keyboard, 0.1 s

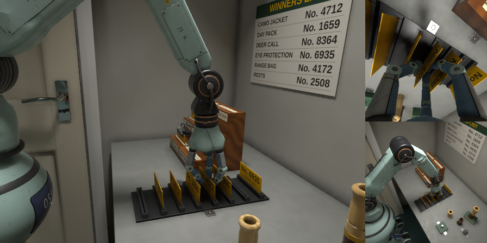R 72 309 592, 7 100 3, 96 -7 28, 22, tips 0 -19 147, 17 10 146, -17 9 147. Base. Camera 364, 0 25 97, 100 -2 0

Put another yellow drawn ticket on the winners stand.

> x10
